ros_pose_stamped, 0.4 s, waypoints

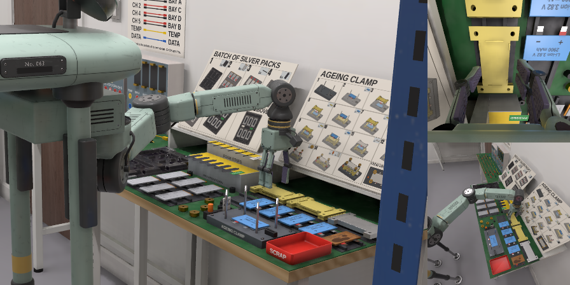R 834 64 859, 0 0 -100, -100 3 0, 62. Base. Camera -547 -1298 1424, 63 74 -23, 77 -64 4
pose: {position: {x: 0.8339, y: 0.0645, z: 0.8587}, orientation: {x: 0.696, y: -0.718, z: -0.002, w: 0.001}}
gripper: {position: 0.0623}
base: {forward: 0.0000, left: 0.0000, turn_left: 0.000}

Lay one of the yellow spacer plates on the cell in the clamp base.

pose: {position: {x: 0.8399, y: 0.0631, z: 0.8368}, orientation: {x: 0.696, y: -0.718, z: -0.002, w: 0.001}}
base: {forward: -0.0002, left: 0.0002, turn_left: 0.000}
